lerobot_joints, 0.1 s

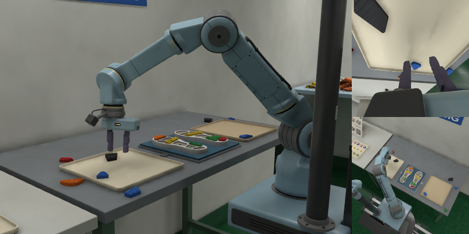R joints -59 38 -28 89 9 69 68, 469 389 70, -5 11 -99, -91 -41 0, 37. Torso joints 389. Base. Camera -365 1087 382, 63 -75 -20, -76 -65 0
{"j1.pos": -59.1, "j2.pos": 38.0, "j3.pos": -28.2, "j4.pos": 88.5, "j5.pos": 9.3, "j6.pos": 68.6, "j7.pos": 68.4, "grip.pos": 51, "t1.pos": 388.9, "forward.pos": 0.0, "left.pos": 0.0, "turn_left.pos": 0.0}

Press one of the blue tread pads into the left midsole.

{"j1.pos": -64.1, "j2.pos": 42.9, "j3.pos": -28.5, "j4.pos": 81.0, "j5.pos": 3.6, "j6.pos": 72.6, "j7.pos": 71.6, "grip.pos": 51, "t1.pos": 388.9, "forward.pos": 0.0, "left.pos": 0.0, "turn_left.pos": 0.0}
